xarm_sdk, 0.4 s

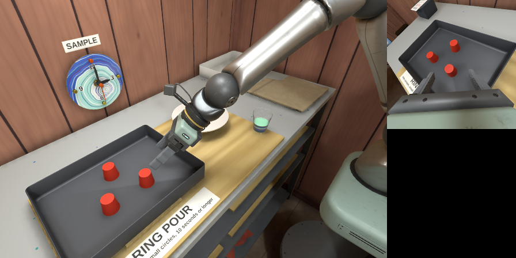R 488 483 103, 40 59 -70, 66 -72 -22, 84. Camera 137 710 490, 56 -57 -61, -72 -69 -2
arm.set_servo_cartesian([487.8, 482.6, 103.1, -162.9, -42.6, 31.1])
arm.set_gripper_position(651)

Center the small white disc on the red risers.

arm.set_servo_cartesian([473.7, 439.9, 133.4, -141.3, -45.4, 9.3])
